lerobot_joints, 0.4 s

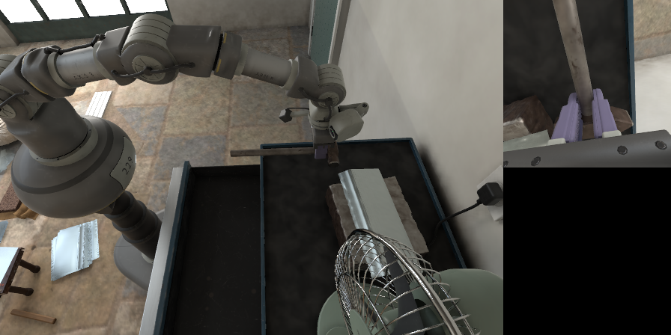R joints 4 72 5 42 -2 63 -1, 726 -20 1040, 7 4 -100, 2 100 4, 19. Torso joints 297. Camera 594 -489 1647, -7 57 -82, 100 1 -8
{"j1.pos": 4.0, "j2.pos": 71.5, "j3.pos": 4.6, "j4.pos": 42.1, "j5.pos": -2.2, "j6.pos": 62.8, "j7.pos": -0.6, "grip.pos": 20, "t1.pos": 297.2}

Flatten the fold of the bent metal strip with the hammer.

{"j1.pos": 19.2, "j2.pos": 54.1, "j3.pos": 18.8, "j4.pos": 71.0, "j5.pos": 13.8, "j6.pos": 29.6, "j7.pos": -2.8, "grip.pos": 0, "t1.pos": 297.4}
